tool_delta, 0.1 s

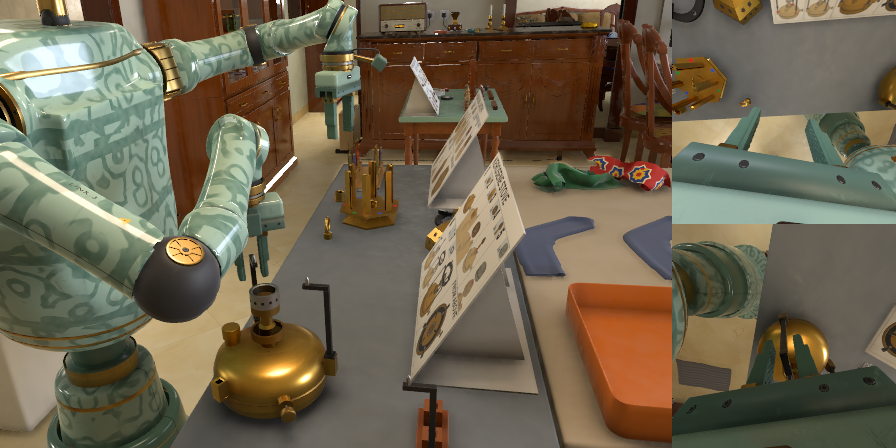R -152 405 809, 1 100 1, 96 -1 30, 26. L -1 255 1141, 0 100 0, -46 0 -89, 62. Base. Camera 571, -2 38 93, 100 4 0

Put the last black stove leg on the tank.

R501501485500499500500 L500500500
